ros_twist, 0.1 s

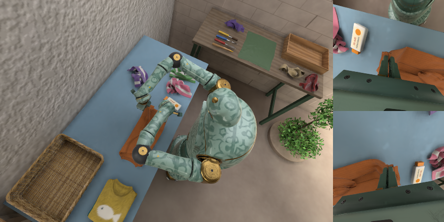R 501 -104 142, -4 -21 -98, -17 -96 22, 3. L 345 -71 145, -3 -20 -98, 17 96 -20, 5. Base. Camera 340 382 1148, 1 -44 -90, -96 -26 12

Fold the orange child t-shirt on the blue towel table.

right_twist: {linear: {x: 0.000, y: -0.004, z: 0.000}, angular: {x: 0.00, y: 0.00, z: 0.00}}
right_gripper: {position: 0.005}
left_twist: {linear: {x: 0.000, y: -0.004, z: 0.000}, angular: {x: 0.00, y: 0.00, z: 0.00}}
left_gripper: {position: 0.000}
cmd_vel: {linear: {x: 0.008, y: 0.051}, angular: {z: 0.00}}
